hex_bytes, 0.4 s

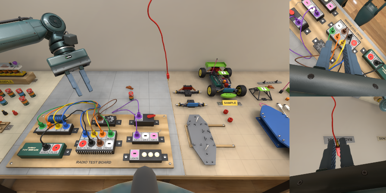R 74 -67 405, -46 65 60, -79 0 -61, 10. L -196 300 350, 40 76 -50, -79 1 -62, 24. Base. Head 0 43. Camera 1293, 0 68 73, 100 0 0

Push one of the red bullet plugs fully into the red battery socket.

800800800800800800FFF800800800800800800C858FAB37800800800
